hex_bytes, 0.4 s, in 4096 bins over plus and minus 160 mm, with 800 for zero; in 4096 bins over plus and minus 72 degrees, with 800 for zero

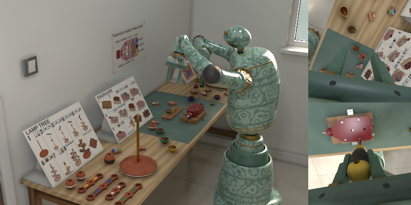R 310 838 2412, -6 100 3, 35 -1 94, 31. L 104 704 2065, -24 96 -14, -95 -20 22, 48. Base. Camera 1079, 0 38 93, 100 -1 0

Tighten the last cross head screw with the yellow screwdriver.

7F77F77FB8577FF2AEFF380080080080080080090F800800800
